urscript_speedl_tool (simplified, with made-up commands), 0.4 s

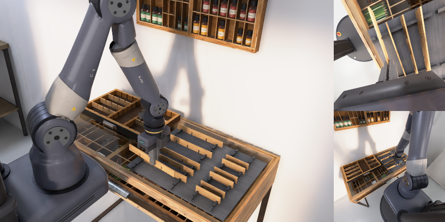R -26 714 870, 0 100 -1, 66 0 75, 3. Base. Camera 780, 1 51 86, 100 -3 0

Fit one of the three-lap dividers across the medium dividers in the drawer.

speedl(in_tool([0.208, 0.072, -0.001, 0.01, 0.00, 0.60]), a=5)
rq_move(254)
set_base([0.000, 0.000, 0.000])
